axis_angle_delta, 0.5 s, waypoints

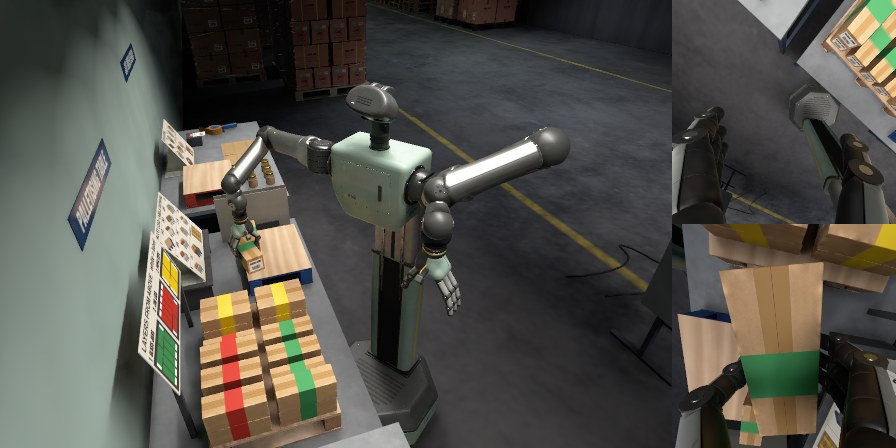R 278 -515 291, 0 1 -100, 94 -33 0, 67, tips 0 -45 145, 23 39 147, 0 39 147, -23 39 147. L 331 352 552, 0 0 -100, 0 -100 0, 126, tips 0 76 145, 23 -74 147, 0 -74 147, -23 -74 147. Base. Camera 1154 714 1364, -64 -53 -55, -62 78 -3

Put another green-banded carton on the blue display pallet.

right position: -8.9 -7.4 -7.3; rotation: -0.03 0.01 -1.00 13.8; gripper: 5.1; thumb: 0.0 2.2 -0.3; index: 0.0 -1.2 -0.1; middle: 0.0 -1.1 -0.1; ring: 0.0 -1.2 -0.1
left position: 0.0 0.0 0.0; rotation: -0.66 0.76 -0.02 0.1
base: 0.0 0.0 0.0
